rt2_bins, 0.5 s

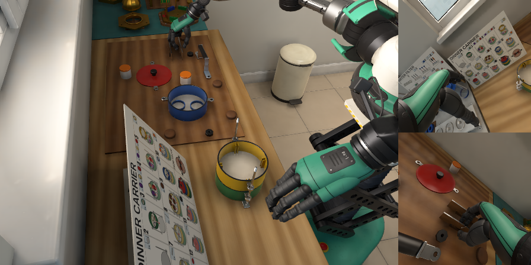R 591 -598 39, 0 1 -100, 100 -2 0, 18, tips 15 30 124, 23 63 126, 6 63 125, -10 40 66, -21 39 59. L 505 334 316, 0 0 -100, -100 0 0, 96, tips 15 12 123, 21 -106 124, 4 -106 125, -13 -107 122, -28 -104 102. Base. Camera 751 587 802, -14 -66 -74, -98 19 2

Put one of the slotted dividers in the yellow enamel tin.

0 128 128 128 128 128 128 235 128 131 128 128 123 129 128 124 128 128 128 128 128 128 128 128 128 128 128 128 128 0 128 128 128 128 128 128 128 128 128 128 128 128 128 128 128 128 128 128
